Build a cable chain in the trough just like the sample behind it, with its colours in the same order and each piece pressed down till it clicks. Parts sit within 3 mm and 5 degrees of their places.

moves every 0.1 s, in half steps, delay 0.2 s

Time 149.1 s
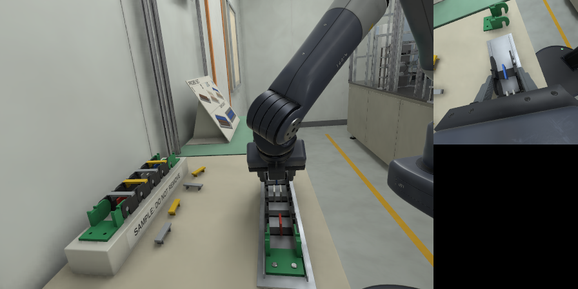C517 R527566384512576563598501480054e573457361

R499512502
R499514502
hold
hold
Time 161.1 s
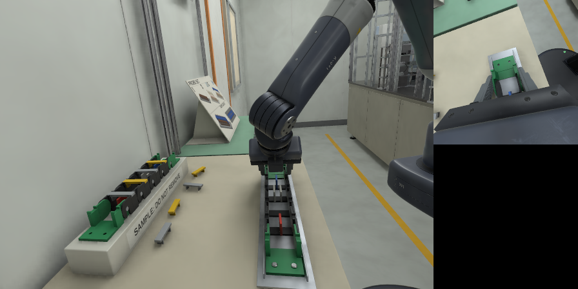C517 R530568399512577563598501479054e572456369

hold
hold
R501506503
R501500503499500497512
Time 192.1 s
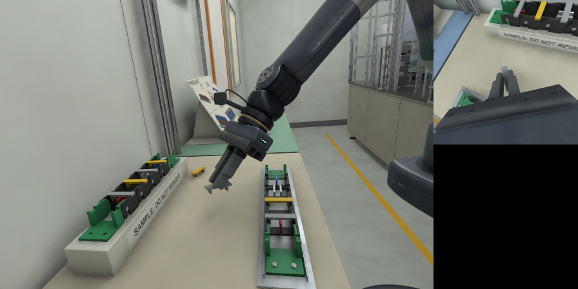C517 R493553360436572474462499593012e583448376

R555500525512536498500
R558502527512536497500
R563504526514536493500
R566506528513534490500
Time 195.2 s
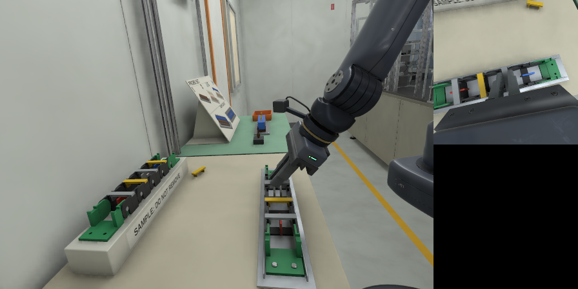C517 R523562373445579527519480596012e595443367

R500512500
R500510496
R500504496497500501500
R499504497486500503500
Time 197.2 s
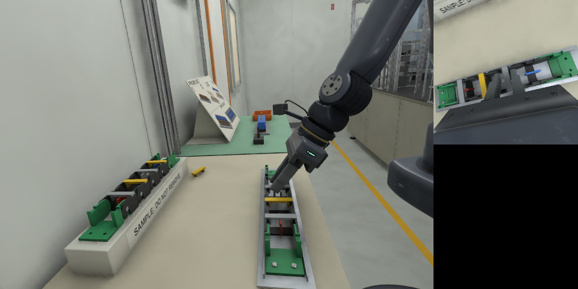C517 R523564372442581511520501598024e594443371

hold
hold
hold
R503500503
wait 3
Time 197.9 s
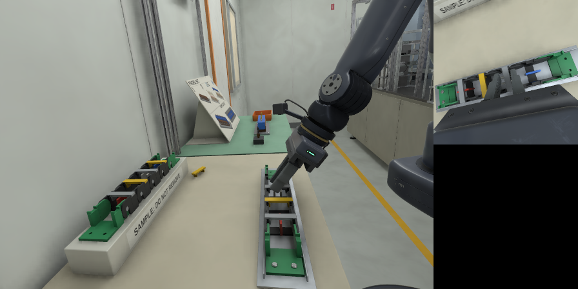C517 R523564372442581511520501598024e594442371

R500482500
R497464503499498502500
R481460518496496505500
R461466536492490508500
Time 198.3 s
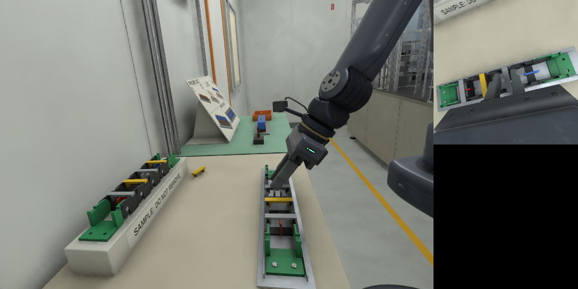C517 R523562372442581511520501598024e596442371

R441476553492480510500
R432488564489472511504
R432494564490468509500
R438496559492464508500
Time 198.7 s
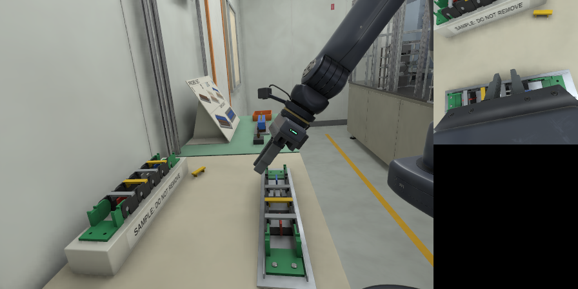C517 R514556381437577501509506599024e598441377

R446496551493462506500
R453496545496462505500
R457498540498462504500
R460500539500462504500
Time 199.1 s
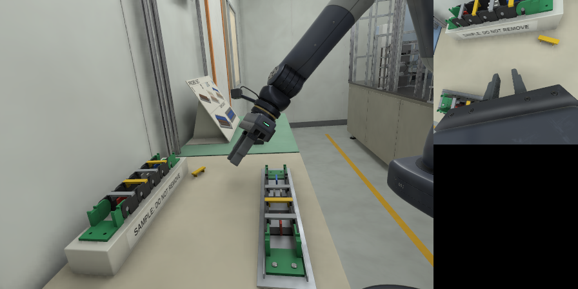C517 R501555394436574479481511598028e589446389

R462500538501462503500
R462498538503462503500
R464500539506462502500
R464500539508464501500
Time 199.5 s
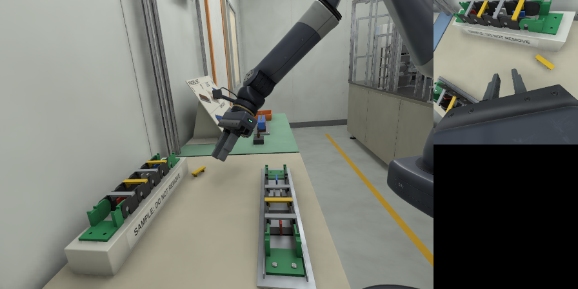C517 R493555402443573462454510588028e581453399

R463502541510464502500
R462504543510464502500
R462510545511468500500
R465514542513472499500
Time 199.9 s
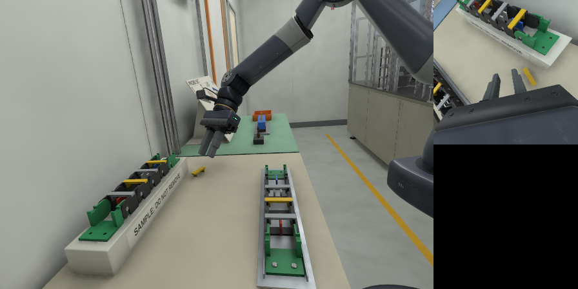C517 R485555412455576453431504572028e573462406

R475518529510478498500
R486518518505486498500
R494512508503494499500
hold
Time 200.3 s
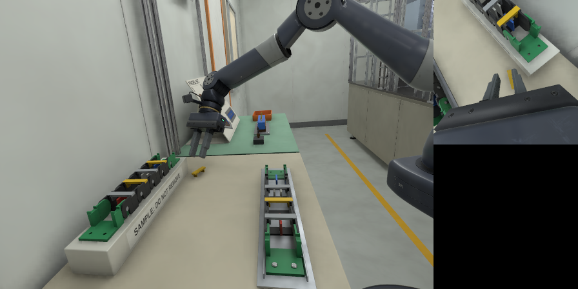C517 R478559419466580451418501558028e565474412

hold
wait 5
R503498499
R503498497
hold
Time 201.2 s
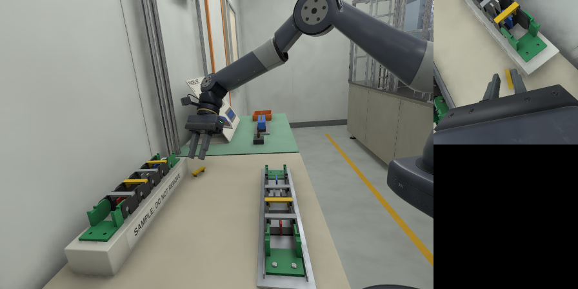C517 R477560420467581451418500557028e563476413

hold
hold
R500514496
R497530492
R498536490
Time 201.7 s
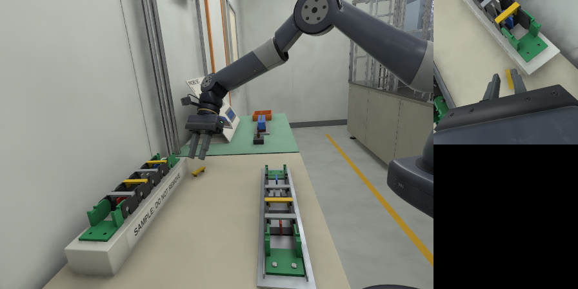C517 R477560420467581451418500557028e563476413

R499532493
R500526496
R501518498
hold
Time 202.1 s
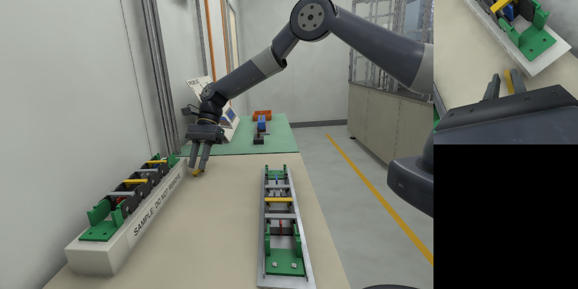C517 R476568418467581451418500557028e561479413

R502500501
hold
hold
R503498499500500500472
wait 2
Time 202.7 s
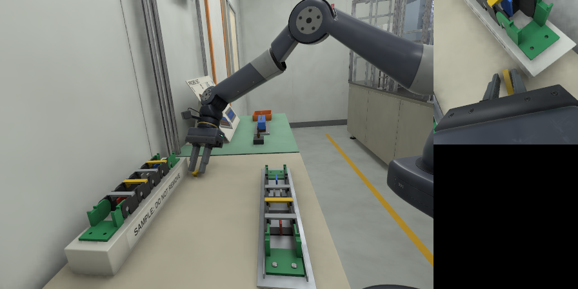C517 R476569418467581451418500557028e560481413

hold
hold
hold
hold
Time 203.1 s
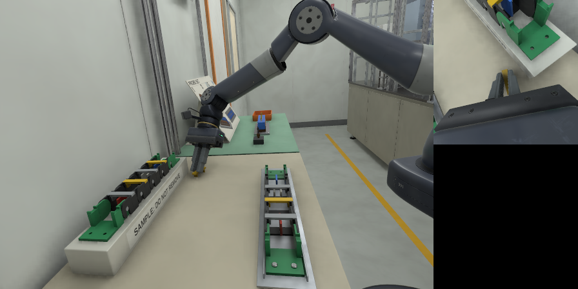C517 R476569418467581451418500557012e560481413

hold
R503476499500506504500
R506452496500512506500
R513438490496520509500
R520442484493528510500
R528454479494534508500
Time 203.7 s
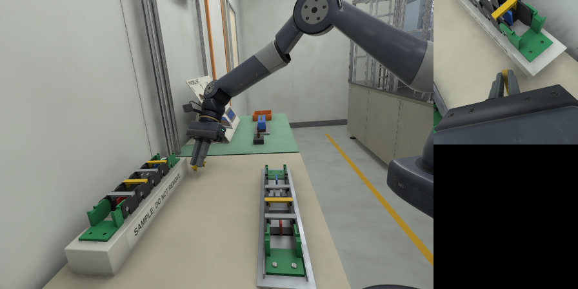C517 R477563418461579453421498562012e563476412

R537466474495534507500
R540478471496534505500
R542486472495536502500
R542494472497536501500
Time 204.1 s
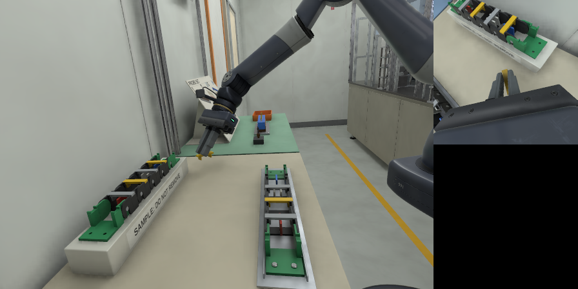C517 R483554413445574461439496579012e573462406

R542498472500534500500
R544498473500534500500
R546498474503536499500
R548500474505536498500
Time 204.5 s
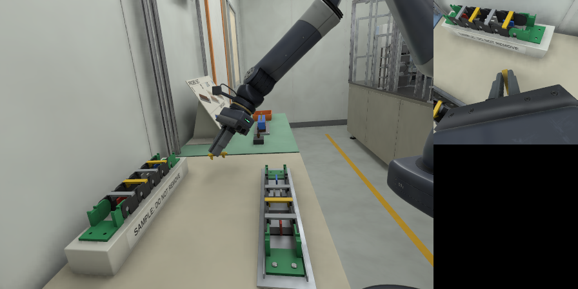C517 R492553406436573476462498593012e582452398

R548500473506534496500
R552500470508534497500
R557500468510534496500
R565502464512534492500
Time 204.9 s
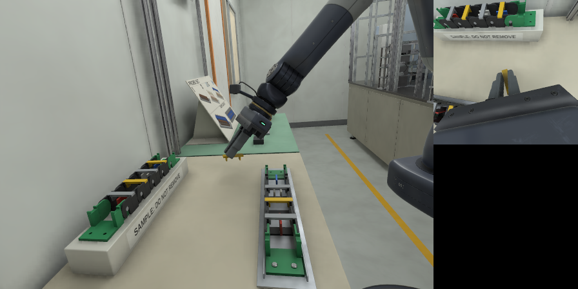C517 R502553400433574496488495599012e590445389

R571504460514532493500
R571508460515526491500
R566512463514520488500
R548518474509514489500
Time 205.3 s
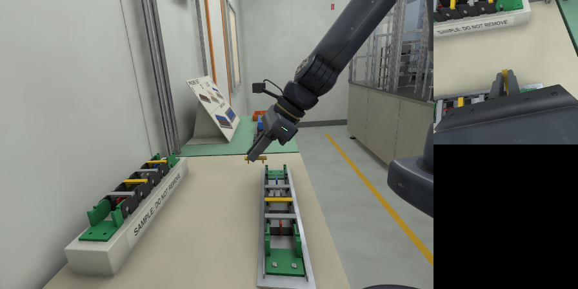C517 R516554392437576518512486598012e598441379

R530522486506508492500
R512516497502504494500
hold
hold
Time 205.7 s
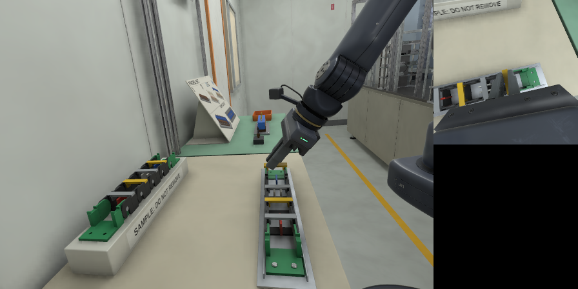C517 R525558387445579528520479596012e600440374

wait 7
R499500502
hold
hold
hold
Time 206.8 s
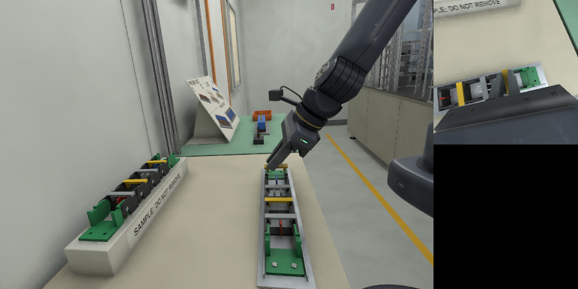C517 R524558387446579528520479596012e599440374

R502506501
R504514502499500502500
R501516503
R501512503
R500506500
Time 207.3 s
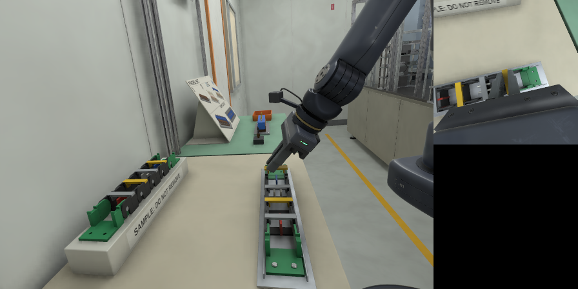C517 R524560387445579528520480596012e598441374

hold
hold
hold
R502506501
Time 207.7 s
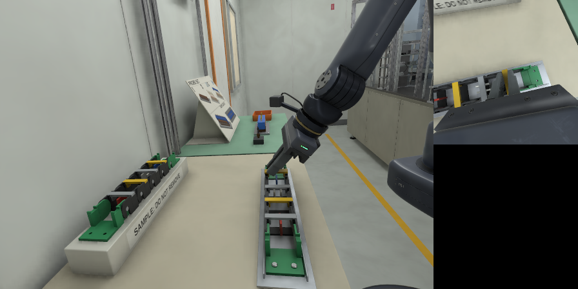C517 R524561387445579528520480596012e596442374

R502514501
R501512498
R498504495497500501500
R499500497485500505500
R498500499474498506500
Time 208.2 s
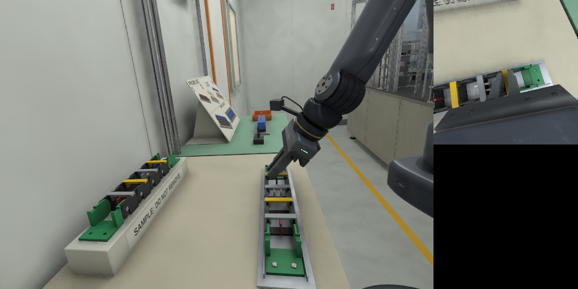C517 R524563387445579528520480596012e594443373

R500502500472500505500
R500502500477500503500
R500504500486500503500
R502508501
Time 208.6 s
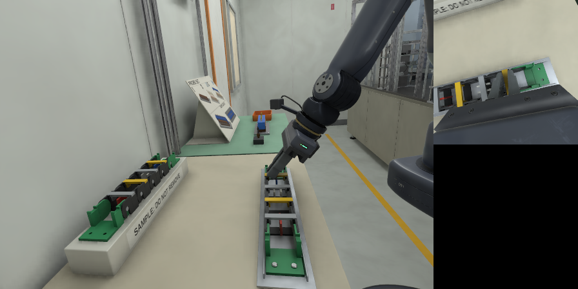C517 R524564387442580517520494598012e595442377

R500510500
R500512500
hold
R500512500
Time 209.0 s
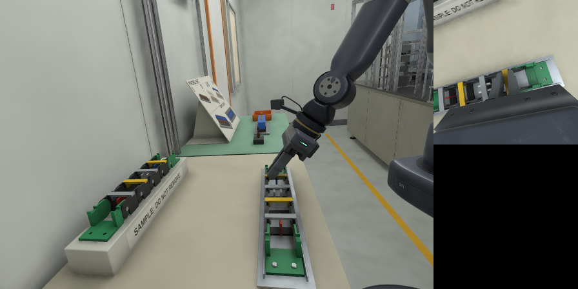C517 R524564387441580512520501598012e595442378

hold
hold
R500506500
R500500500499500497512
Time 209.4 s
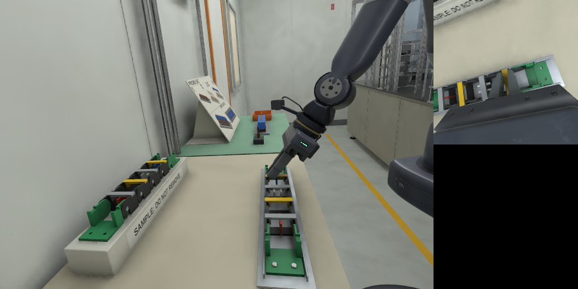C517 R525564387440579512520501598012e594442378

hold
hold
hold
R500500500
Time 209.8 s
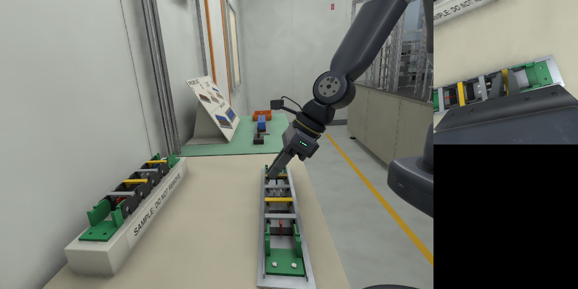C517 R524564387441580511520501598012e595442378

hold
hold
R502492501
R502484501
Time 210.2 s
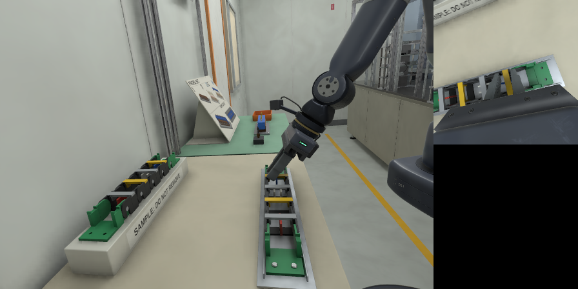C517 R524564387441580511520501598024e595442378

R502480501
R501478503502500501540
R502466501504502502540
R506452500505504504540
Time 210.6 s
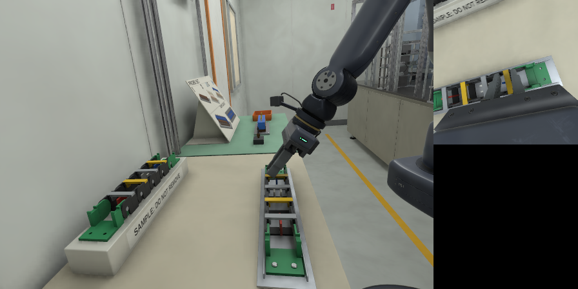C517 R525562387441580511520501598024e598441378

R515444500507506505540
R522442500508510506540
R527446498506510500540
R531452498502510496540
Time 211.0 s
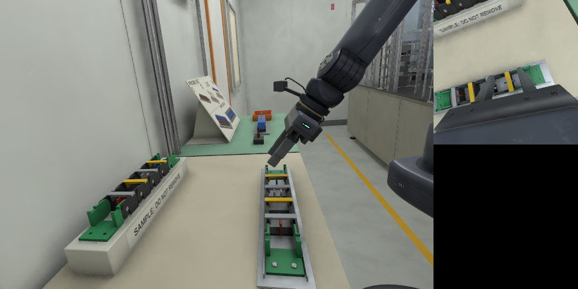C517 R526552387439578516523498597055e608437377

R536460496496508494537
R540466493493506495500
R538470492491504496500
R532478492493502497500
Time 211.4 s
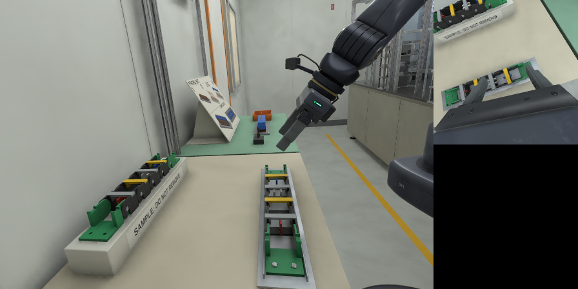C517 R533542386441578521530497595091e624435376

R519488497
R507496499498500499500
hold
hold
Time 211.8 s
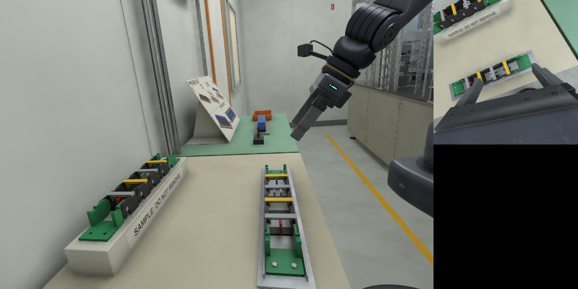C517 R539537384443580519532500595110e635435377

hold
hold
hold
hold
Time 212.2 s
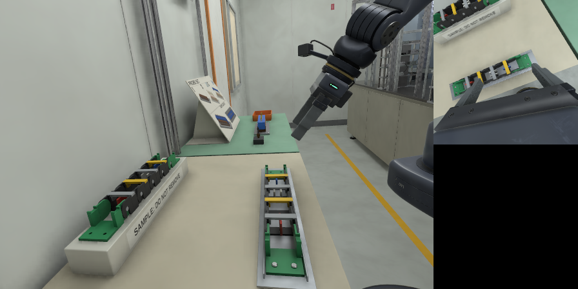C517 R540537384443580518532501595110e635435377

R499500502
hold
hold
hold
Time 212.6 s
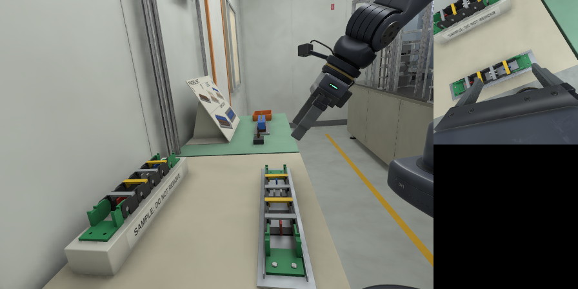C517 R539537384443580518532501595110e635435377

hold
